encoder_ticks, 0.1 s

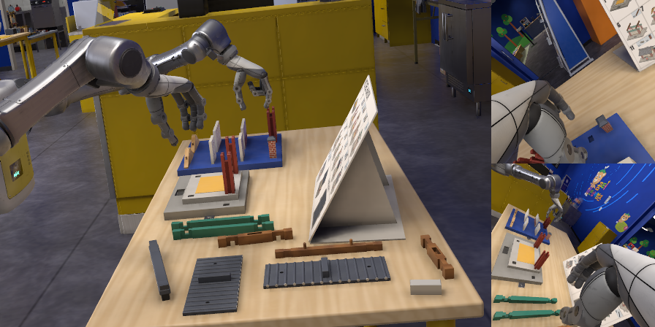R joints 43 89 -12 119 116 -60 -9, 556 -308 240, 16 23 -96, 55 79 28, 40, tips 14 23 134, 25 79 135, 6 79 136, -11 80 131. L joints 67 66 -46 103 66 -80 47, 720 319 153, -2 0 -100, -100 5 2, 32, tips 13 -17 134, 16 -84 135, 7 -47 80, -11 -43 71. Torso joints 525. Base. Camera 678 -1637 536, 0 96 -27, 99 -3 -11
2539,3056,1910,3405,3366,1361,1943,40,14,23,134,25,79,135,6,79,136,-11,80,131,2805,2803,1523,3225,2797,1140,2578,32,13,-17,134,16,-84,135,7,-47,80,-11,-43,71,525,0,0,2048

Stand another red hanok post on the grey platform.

2540,3056,1910,3404,3366,1360,1943,40,14,23,135,25,79,135,6,79,136,-11,80,131,2797,2820,1536,3151,2820,1172,2490,32,13,-17,134,16,-84,136,7,-47,80,-11,-43,71,525,0,0,2048
